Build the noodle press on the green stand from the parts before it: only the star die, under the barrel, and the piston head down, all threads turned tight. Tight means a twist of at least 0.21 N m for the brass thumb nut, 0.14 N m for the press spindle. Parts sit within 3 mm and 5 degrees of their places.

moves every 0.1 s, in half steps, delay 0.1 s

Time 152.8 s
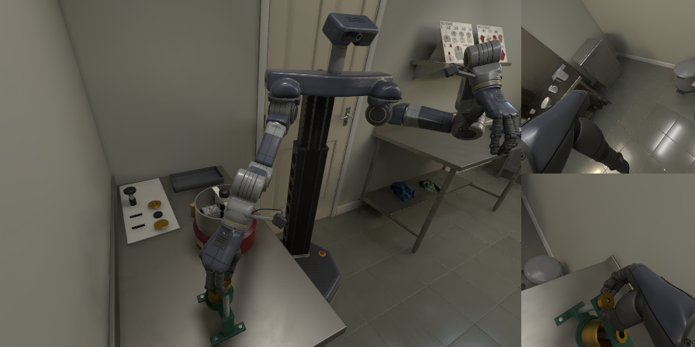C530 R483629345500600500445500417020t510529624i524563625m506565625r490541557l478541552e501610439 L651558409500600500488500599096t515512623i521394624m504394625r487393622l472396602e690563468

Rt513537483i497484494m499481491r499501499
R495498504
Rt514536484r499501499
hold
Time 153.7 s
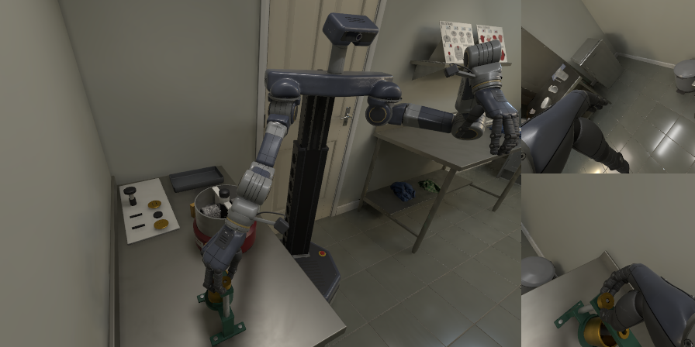C530 R483629345500600499437499422023t510527624i525564625m507566626r489543556l478542551e502609439 L651558409500600500488500599096t515512623i521394624m504394625r487393622l472396602e690563468

Rt500498500i500504500m500504500
Rt501495500i499505500m500505500r500499502l500499501
Rt503496500i499504500m500502500r501497503l501498505
Rt504498500i499502500m499500500r500498506l500499503
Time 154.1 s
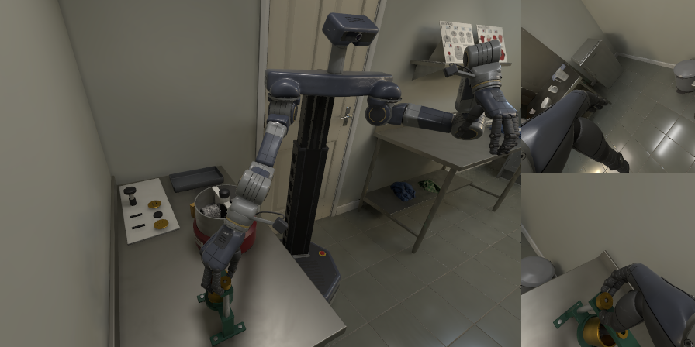C530 R482629346500600499437499423030t510525624i525568625m507570626r489542556l478542551e502609439 L650558409500600500488500599096t515512623i521394624m504394625r487393622l472396602e690563467

Rr500499504l501498504
Rt502501500l501498503
R501498502502490499500r500500502l501499503
R500498503502474499500r500500502
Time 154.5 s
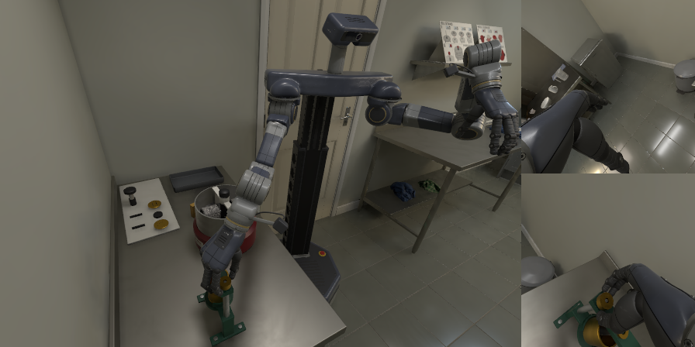C530 R482629345500600500438500422033t514523624i524570625m506570626r490540562l479539557e502609439 L650558409500600500488500599096t515512623i521394624m504394625r487393622l472396602e690563467

R498498504500462500500r500500502l500500502
R500500503498458501500r500500502
R500498503500466500500r500500502
hold
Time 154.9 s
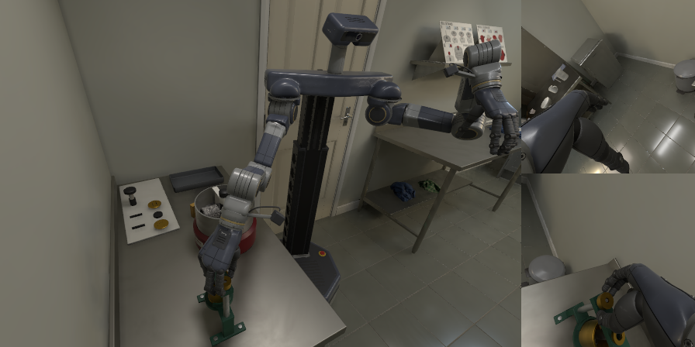C530 R482629345500600500461500408032t515523624i524570625m506570626r490540565l478539559e499610441 L650558409500600500488500599096t515512623i521394624m504394625r487393622l472396602e690563468

hold
hold
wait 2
R501500502
hold
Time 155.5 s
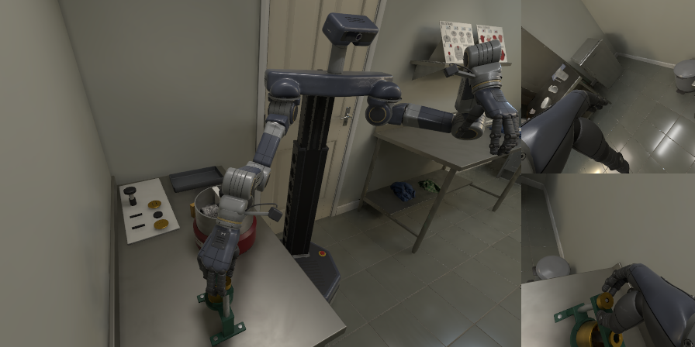C530 R482629346500600500464500407032t515523624i524570625m506570626r490540566l478539559e499610440 L650558409500600500488500599096t515512623i521394624m504394625r487393622l472396602e690563468

hold
hold
Rt500508500i500492500m500491500
Rt501503500i499499500m500498499
Rt502515496i499494498m500493497r500501499l501501499
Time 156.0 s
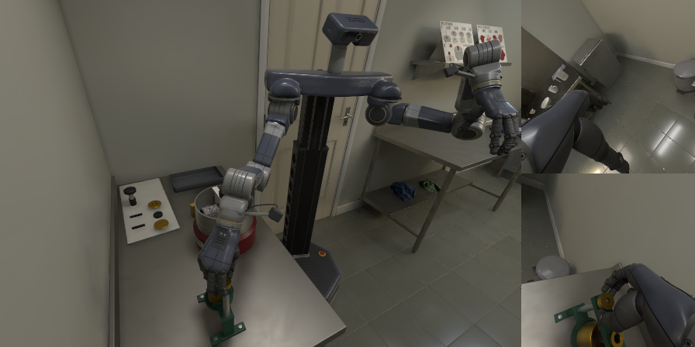C530 R482629345500600500464500407026t515526624i524567625m506568626r490540566l478539559e499610440 L650558409500600500488500599096t515512623i521394624m504394625r487393622l472396602e690563467

R501498504t503526491i498490497m499488494r500500497l501501497
Rt502521493i499491497m500490496
R498496501497502500500t502520493i499491497m500490496r500500497l501500497
R498496501497518500500t502522492i499490497m500489496r500500497
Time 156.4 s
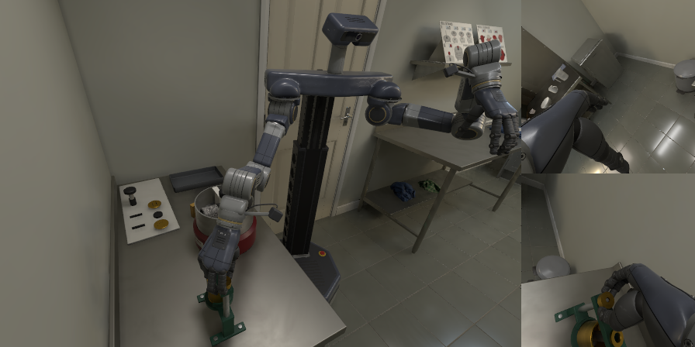C530 R482629346500600500464500407022t515529624i524566624m506566624r490540562l479539556e499611441 L650558409500600500488500599096t515512623i521394624m504394625r487393622l472396602e690563467

R498496501500536500500t502524491i498490497l500500498
R498496501500544500500t503527489i498488496m499487495r500500497l500500498
R498496501500544500500t505530488i498486496m499485494l500500498
R497496503500542500500t508532486m499484493r500501497l500501498
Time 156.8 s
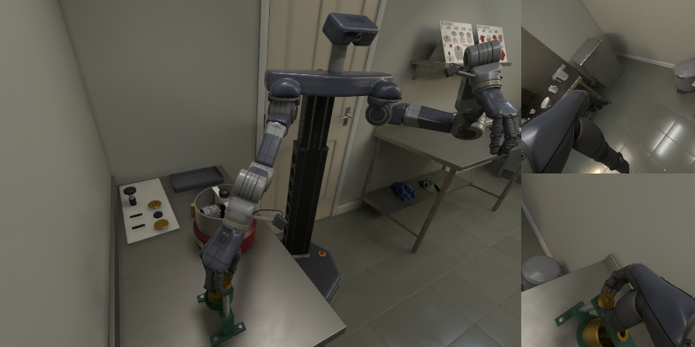C530 R483629345500600500439500421020t510530623i524564624m506566625r490540559l479539554e502610439 L651558409500600500488500599096t515512623i521394624m504394625r487393622l472396602e690563468

R495496504498536501500i497487496l500501498
R497496505500522503500t512532486
hold
Rt514532486i497487495r500501499l500501499
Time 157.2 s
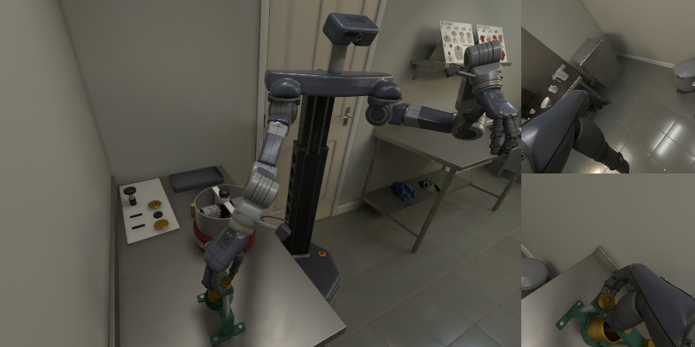C530 R483629345499600500426499432020t508530623i524564624m505566625r490541557l478540552e504608437 L651559409500600500488500599096t515512623i521394624m504394625r487393622l472396602e690563468

hold
hold
R494496505502510499500t514532486i497486495m500483493r499502499
R494496505502516499500
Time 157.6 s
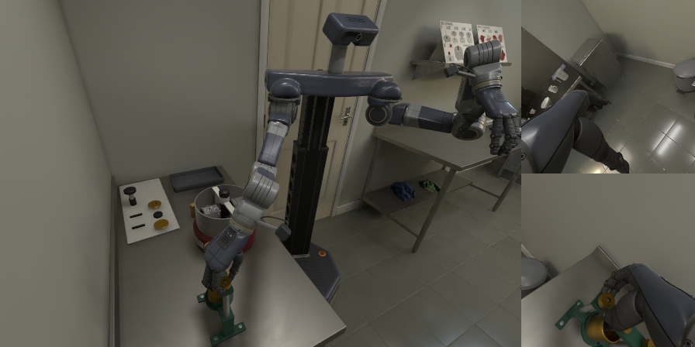C530 R483629345500600500425500434020t510530623i525564624m506566625r490542556l478541551e504608436 L651558409500600500488500599096t515512623i521394624m504394625r487393622l472396602e690563468

R495496507500512500500
Rt515532486
hold
hold
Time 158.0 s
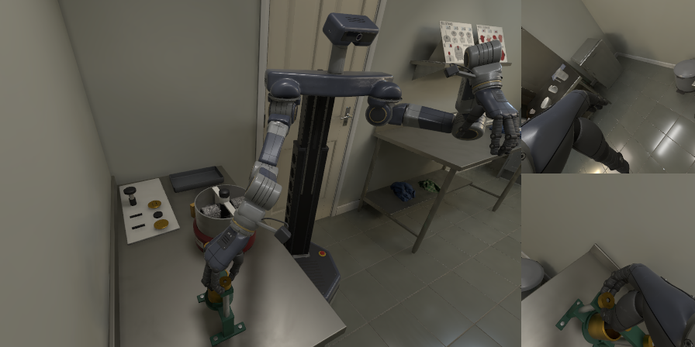C530 R483629345500600500422499437020t511530623i525564624m506566625r490543556l478541551e505607436 L651558409500600500488500599096t515512623i521394624m504394625r487393622l472396602e690563468

R495496507500510500500t515533485
R495496507500516500500
R495496507500512500500
Rt515533485i496485494m499483492
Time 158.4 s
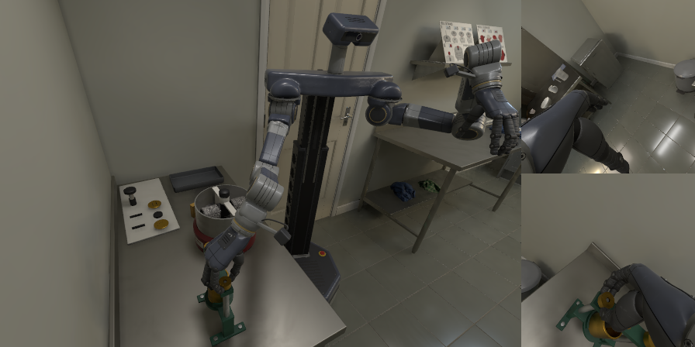C530 R483629345500600499418499442020t511530623i525564624m507567625r490543556l478541551e506607435 L651559409500600500488500599096t515512623i521394624m504394625r487393622l472396602e690563468

R495496507500504500500
hold
Rt516533485i496484494
hold
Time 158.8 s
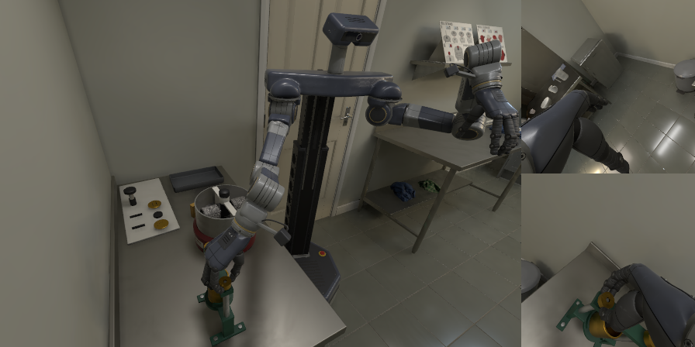C530 R483629345500600499418499443021t513530623i525565624m507566625r490543556l478541551e506607435 L651558409500600500488500599096t515512623i521394624m504394625r487393622l472396602e690563468

Rt512525491i497488496m499487495
Rt504509498i499496499m500495499
Rt499499500i500501500m500501500
R497496505t499498500i500502500m500502500
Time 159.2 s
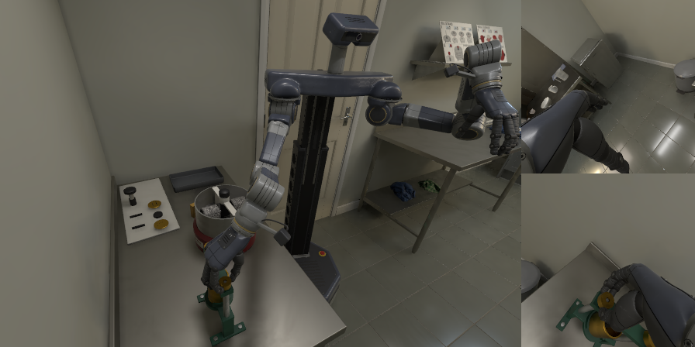C530 R482629346499600499418499443024t513528624i525566625m507567625r490543556l478541551e505607435 L651558409500600500488500599096t515512623i521394624m504394625r487393622l472396602e690563468

R498494504t499498500i500502500m500504500
R500488503t500498500i500503500
R500478503502500499500t500496500i500504500m500503500
R498460504502502499500t501487500i500513500m500510500r500499502l501498503
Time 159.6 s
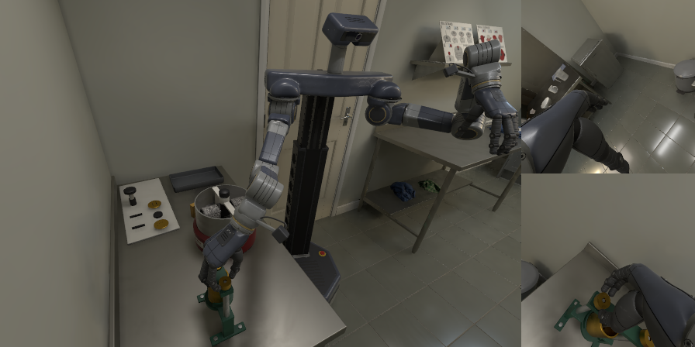C530 R482626346500600500417500444030t512525624i525570625m507571625r490543556l478541551e505605435 L650558409500600500488500599096t515512623i521394624m504394625r487393622l472396602e690563467

R489444509500504500500t502484500i499515500m500514500r500498506l501498505
R469436522500506500500r500499504l500499504
R449434539500508500500i499505500r500499506l500500502e467480501
R431442551500508500500r500499505l500500502
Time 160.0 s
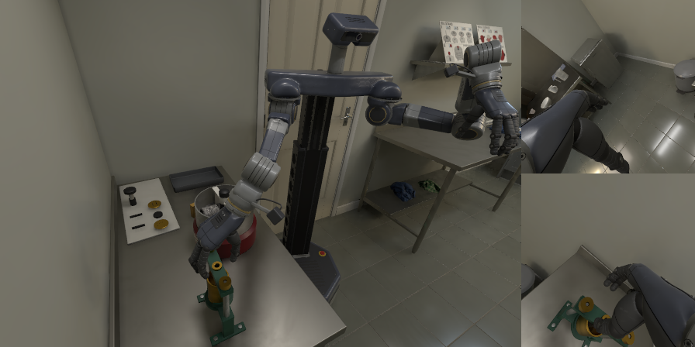C530 R476613350500600500415500448059t514510624i524584625m507584625r490541561l478540555e501601433 L651558409500600500488500599096t515512623i521394624m504394625r487393622l472396602e690563468

R421454559500508500500t501499500
R417466562500510500500
R416474565500510500500r500500501l501500502
R416480568502508499500
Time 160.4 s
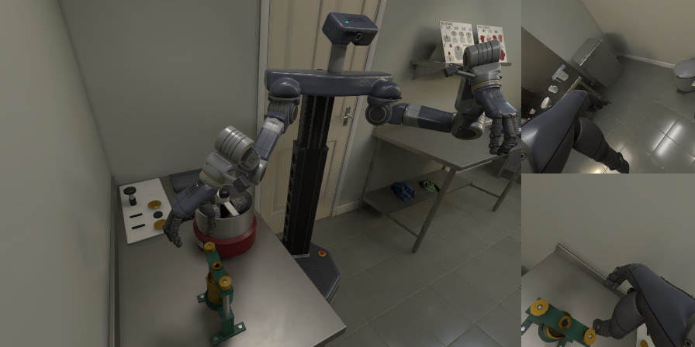C530 R458605364500600499411500454061t515509624i524584625m507584625r490540565l478539557e492601438 L650558409500600500488500599096t515512623i521394624m504394625r487393622l472396602e690563468

R417484570500508500500
R419488571500510500500l500500501
R419492571500510500500
R420494573501508502500
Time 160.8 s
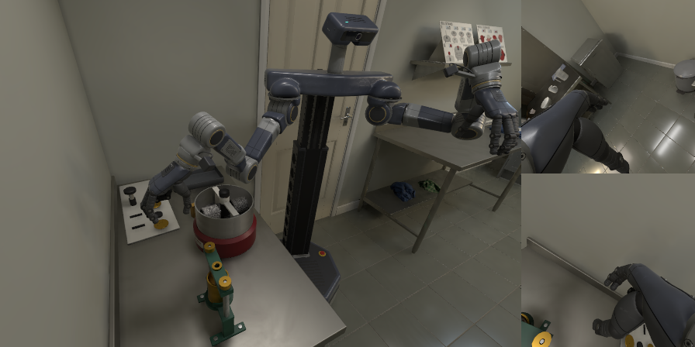C530 R440602379500600499408500460061t515509624i524584625m507584625r490540566l478539559e484603444 L650558409500600500488500599096t515512623i521394624m504394625r487393622l472396602e690563468

R421496574501508502500
R422500576500510500500
R422504576500510500500
R424506577500510500500e467506539
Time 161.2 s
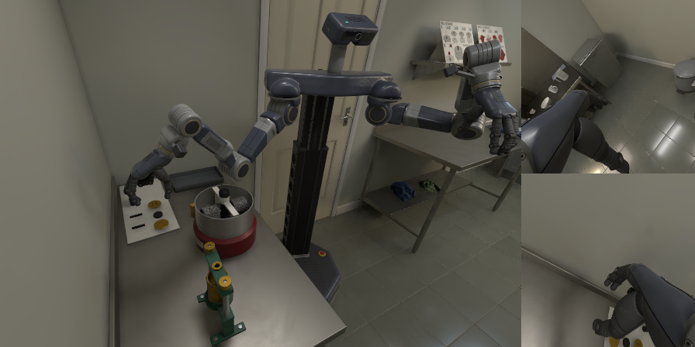C530 R422602396500600500406500466061t515509624i524584625m507584625r490540566l478539559e478605452 L650558409500600500488500599096t515512623i521394624m504394625r487393622l472396602e690563468

R426508580500510500500
R428510582500508500500
R429512581500508500500
R432514581501510502500
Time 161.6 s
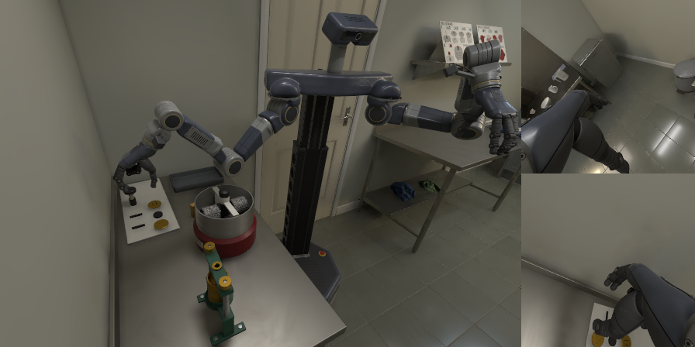C530 R406605413500600500404500473061t515509624i524584625m507584625r490540566l478539559e471607460 L650558409500600500488500599096t515512623i521394624m504394625r487393622l472396602e690563468

R432516581501510502500
R433518583500508500500
R434520584498508501500
R436524586498510501500
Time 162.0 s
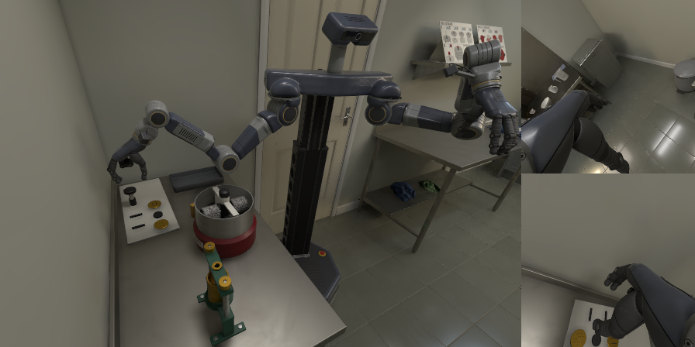C530 R391609431500600500402500479061t515509624i524584625m507584625r490540566l478539559e467608468 L650558409500600500488500599096t515512623i521394624m504394625r487393622l472396602e690563467

R438526586500510500500
R440528585501508502500
R442530584501508502500
R444534584500510500500
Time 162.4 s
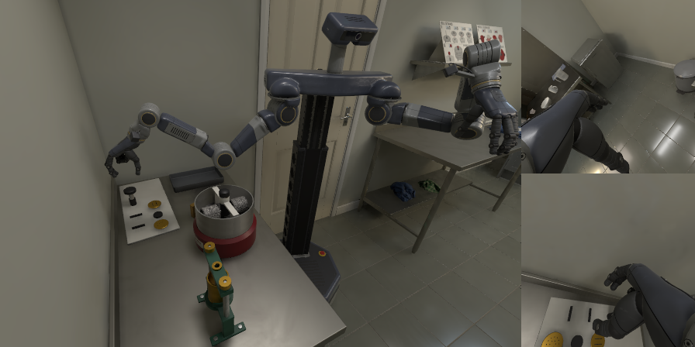C530 R377616450500600500401501486061t515509624i524584625m507584625r490540566l478539559e464607476 L650558409500600500488500599096t515512623i521394624m504394625r487393622l472396602e690563467

R447538584498510501500e486500540
R449544583500510503500
R452550583501510502500
R453556579500508500500
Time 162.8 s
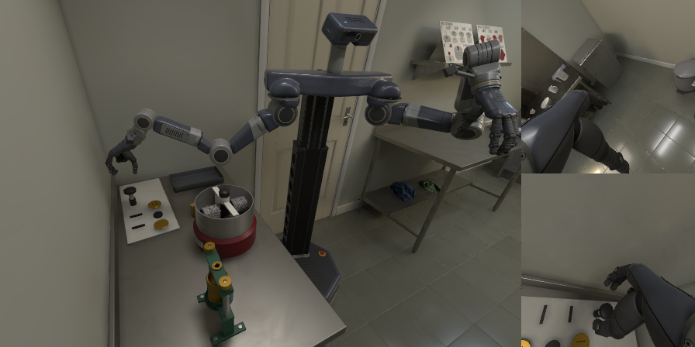C530 R366626468500600500400500493061t515509624i524584625m507584625r490540566l478539559e461606484 L650558409500600500488500599096t515512623i521394624m504394625r487393622l472396602e690563467

R457562574498508501500
R465568565500510503500
R472572554501510502500
R482568535501508502500
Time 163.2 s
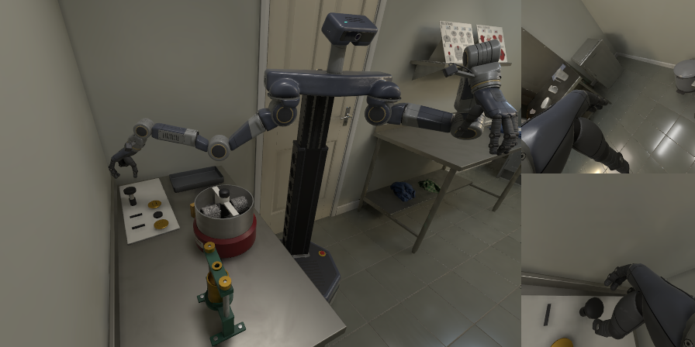C530 R357642482501600500400501500061t515509624i524584625m507584625r490540566l478539559e459605490 L650558409500600500488500599096t515512623i521394624m504394625r487393622l472396602e690563467

R489556522500508503500
R498544510500508500500
R501526504500506500500
R501510502
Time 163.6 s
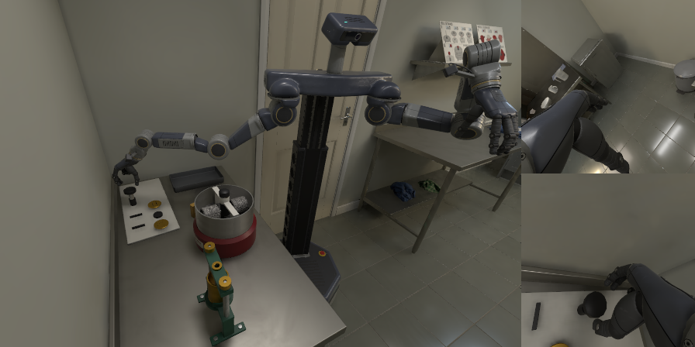C530 R356652485500600500400500506061t515509624i524584625m507584625r490540566l478539559e459605491 L650558409500600500488500599096t515512623i521394624m504394625r487393622l472396602e690563467

hold
hold
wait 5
R503504503
R503514503
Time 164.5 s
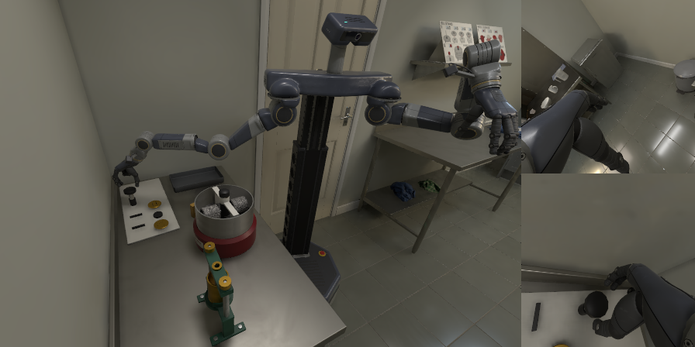C530 R356652485500600500400500506061t515509624i524584625m507584625r490540566l478539559e460606491 L650558409500600500488500599096t515512623i521394624m504394625r487393622l472396602e690563467

R501522502
R501524502
R501522502
R501518502t500505500i500495500m500496500
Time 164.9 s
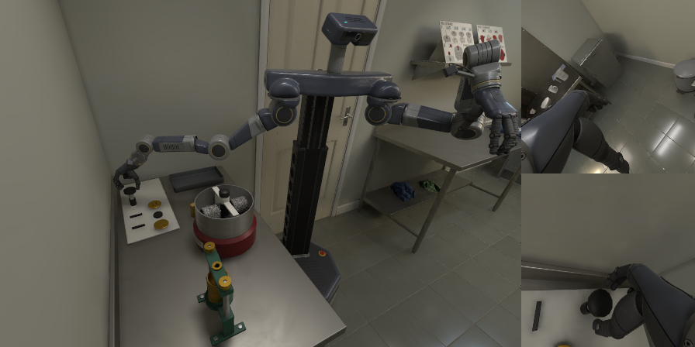C530 R356658485500600500400500506061t515509624i524584625m507584625r490540566l478539559e460606491 L650558409500600500488500599096t515512623i521394624m504394625r487393622l472396602e690563467

R503512503t500506500i500494500m500495500
R503508503t500506500i500494500m500495500
Rt500505500i500495500m500495500
Rt500504500i500500501m500495500
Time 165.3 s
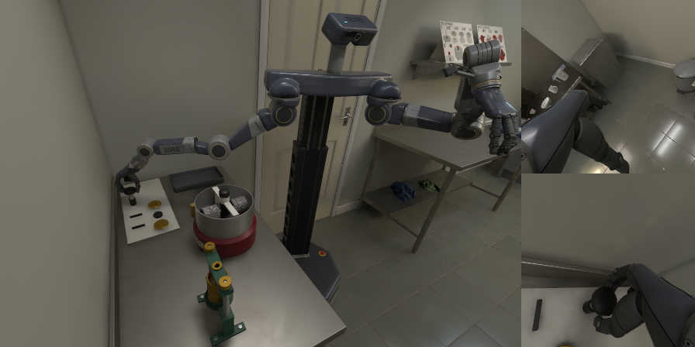C530 R356660485500600500400500506050t515514624i524579625m507579625r490540566l478539559e460606491 L650558409500600500488500599096t515512623i521394624m504394625r487393622l472396602e690563467

Rt500499500i499500500m500499500
R501498502t501513498i499493499m500495498r500500499l501500499
Rt502527494i499486497m499488496r500500497l501500497
Rt503537489i498481496m499483494
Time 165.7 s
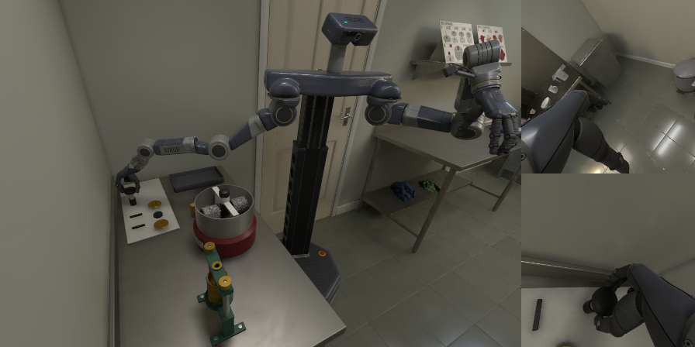C530 R356661485500600500400500506046t515516624i524577625m506577625r490540565l479539559e460606491 L650558409500600500488500599096t515512623i521394624m504394625r487393622l472396602e690563467

Rt503534491i498483497m499484496r500500497
Rt503532491i498482497m500484496r500500497l501500498
R501496502t502527494i499484498m500486497l501501498
R501488502t501523495i499487498m501489497r500500497l500501498
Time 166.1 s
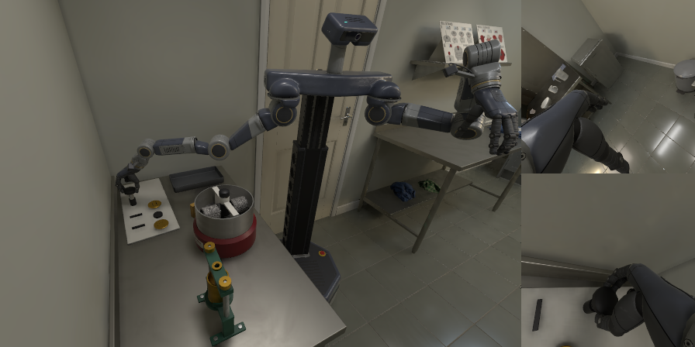C530 R356660485500600500400500506044t515518624i524577625m505576625r490540562l479539556e460606491 L650558409500600500488500599096t515512623i521394624m504394625r487393622l472396602e690563467

R501476502t501518497i499490499m500491498l500500498
R503458500500494500500t501513498i499493499m500494499r500501497l500500498
R505440496500488500500t501510499i499495499m500496499l500501498
R513426481498482501500t500508499i499496499r500501498
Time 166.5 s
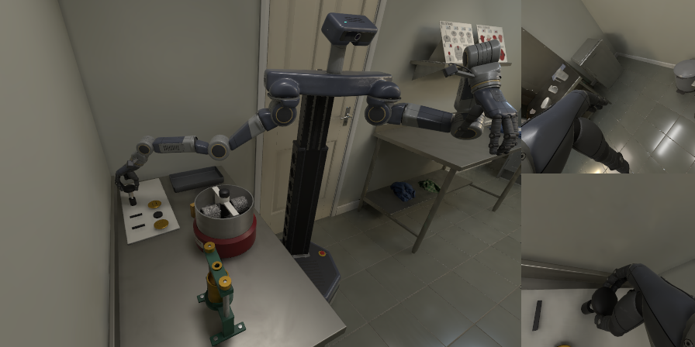C530 R356654485500600500400500503045t515516624i524577626m506576625r490541558l479540553e460606491 L650558409500600500488500599096t515512623i521394624m504394625r487393622l472396602e690563467

R525420464498478501500t501510499i499495499r500501498l500501499
R535424448500474500500t501514498i499493499m500494499
R542428435502474499500t501518497i499491499m500492498r500501499
R546434427500474500500t501519497r499501499
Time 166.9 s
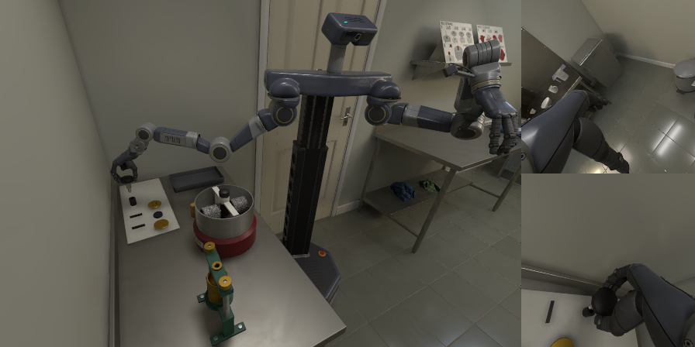C530 R362638476499600500401499485045t515516624i524577625m506576625r490542556l478541551e462608487 L650558409500600500488500599096t515512623i521394624m504394625r487393622l472396602e690563467

R550442426499474498500
R555448425499474498500t501517497
R556448423500472500500e506502479
R558450422500472500500e505500481
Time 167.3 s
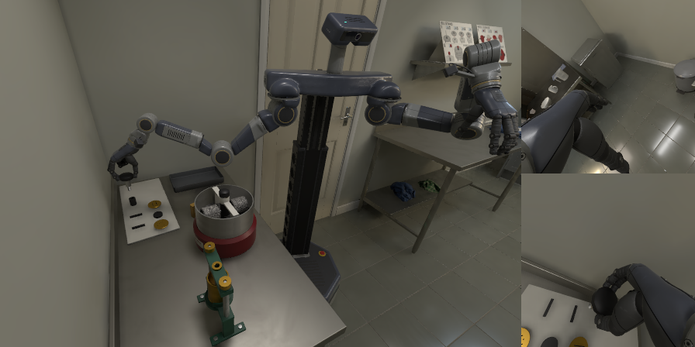C530 R371627460499600500405499469045t515517624i524577625m506576625r489542556l478541551e463610483 L650558409500600500488500599096t515512623i521394624m504394625r487393622l472396602e690563467

R559454424499474498500t501515498i499492499m500493499
R561458422499474498500
R562458424499474498500
R565458424499474498500t501514498
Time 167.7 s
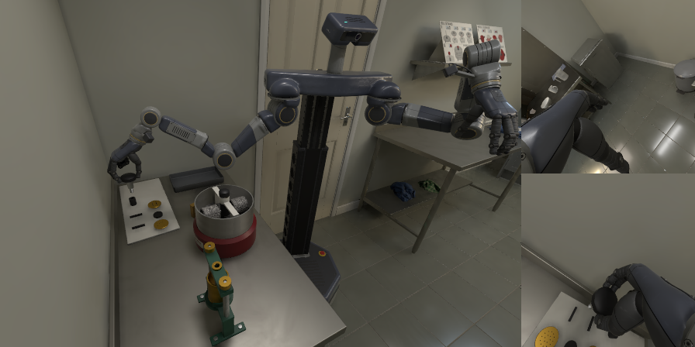C530 R385616440500600500415500447045t515517625i524577625m506576626r489542556l478541551e465609476 L650558409500600500488500599096t515512623i521394624m504394625r487393622l472396602e690563467

R566460426500474500500i499493499m500494498
R567464427500474500500t501513498
R569466426500474500500
R570468428499474498500
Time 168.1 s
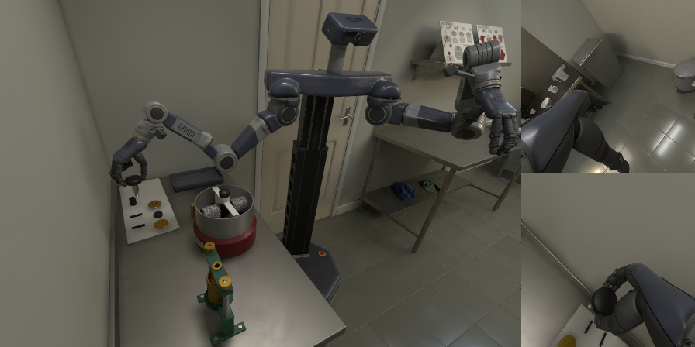C530 R399608423499600500427500432045t515516625i524577625m506576625r489542556l478541551e467608469 L650558409500600500488500599096t515512623i521394624m504394625r487393622l472396602e690563467

R571468429499474498500
R574470429500474500500t501514498
R577472430500474500500
R578476431500474500500
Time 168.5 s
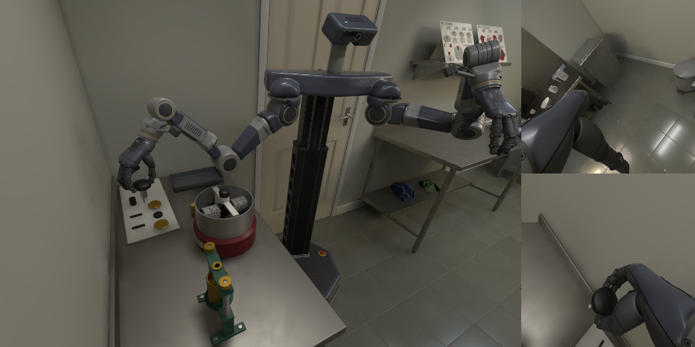C530 R415602406500600500442500418045t515517625i524577625m506576625r489542556l478541551e470606461 L650558409500600500488500599096t515512623i521394624m504394625r487393622l472396602e690563467

R579476433499474498500
R578478434499474498500
R581482434500474500500
R584486435500474500500e519488469
